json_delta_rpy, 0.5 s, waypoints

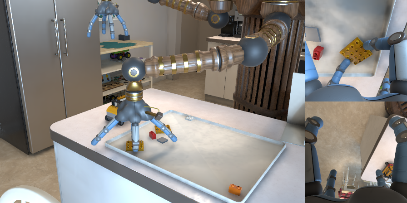R 751 -350 1233, 0 0 -100, 0 100 0, 195, tips 0 -110 179, 109 0 179, 0 109 179, -109 0 179. L 846 423 927, 0 0 -100, 26 96 0, 55, tips 0 37 168, 145 0 158, 0 -37 168, -146 0 158. Base. Camera 1128 1309 1439, -35 -87 -35, -93 37 1

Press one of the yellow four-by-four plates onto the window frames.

{"right": {"position": {"x": 0.2, "y": 0.0, "z": -0.1}, "rotation": {"roll": 0.0, "pitch": 0.1, "yaw": 0.0}, "ring": {"ring_x": 0.1, "ring_y": 0.0, "ring_z": 0.0}}, "left": {"position": {"x": 0.3, "y": -0.4, "z": 1.3}, "rotation": {"roll": -0.1, "pitch": 0.0, "yaw": 0.0}, "grip": 0.19, "thumb": {"thumb_x": 0.0, "thumb_y": -3.5, "thumb_z": -1.5}, "index": {"index_x": -14.3, "index_y": 0.0, "index_z": 10.7}, "middle": {"middle_x": 0.0, "middle_y": 5.7, "middle_z": -2.2}, "ring": {"ring_x": 15.0, "ring_y": 0.0, "ring_z": 11.9}}}
